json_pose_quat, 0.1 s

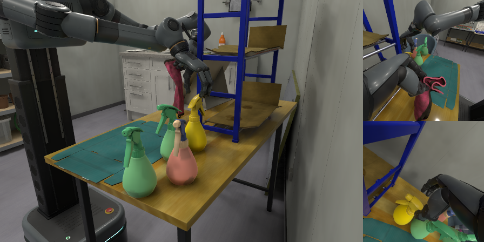R 665 180 214, -1 0 -100, 100 4 -1, 55, tips 17 11 123, 27 84 125, 6 82 125, -16 82 121. L 440 353 270, -43 -48 -76, -74 67 0, 2, tips 13 -28 123, 23 -46 123, 6 -47 124, -12 -45 120. Base. Camera 1148 -534 413, -58 75 -34, 79 61 -1
{"right": {"position": [0.665, 0.180, 0.214], "rotation": [0.004, -0.693, -0.721, 0.004], "gripper": 0.055, "thumb": [0.017, 0.011, 0.123], "index": [0.027, 0.084, 0.125], "middle": [0.006, 0.082, 0.125], "ring": [-0.016, 0.082, 0.121]}, "left": {"position": [0.440, 0.353, 0.270], "rotation": [0.314, 0.382, -0.857, 0.142], "gripper": 0.002, "thumb": [0.013, -0.028, 0.123], "index": [0.023, -0.046, 0.123], "middle": [0.006, -0.047, 0.124], "ring": [-0.012, -0.045, 0.120]}, "base": [0.000, 0.000, 0.000]}

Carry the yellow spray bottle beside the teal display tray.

{"right": {"position": [0.665, 0.181, 0.190], "rotation": [0.007, -0.697, -0.717, 0.004], "gripper": 0.047, "thumb": [0.017, 0.016, 0.123], "index": [0.027, 0.080, 0.125], "middle": [0.006, 0.077, 0.125], "ring": [-0.016, 0.077, 0.121]}, "left": {"gripper": 0.000, "thumb": [0.019, -0.046, 0.118], "index": [0.022, -0.038, 0.120], "middle": [0.006, -0.042, 0.121], "ring": [-0.012, -0.045, 0.119]}, "base": [0.000, 0.000, 0.001]}
